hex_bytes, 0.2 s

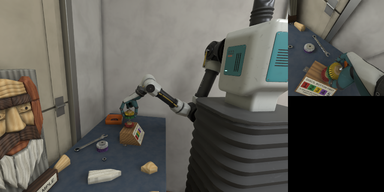R -75 291 764, 1 100 0, -98 1 22, 49, tips 15 14 124, 24 78 125, 6 78 126, -10 43 56, -22 42 50. Base. Camera 1275, 1 23 97, 100 -4 0

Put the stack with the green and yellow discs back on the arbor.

8028018DB800800800A5E800800800800800800800800800800800800800800800800800800
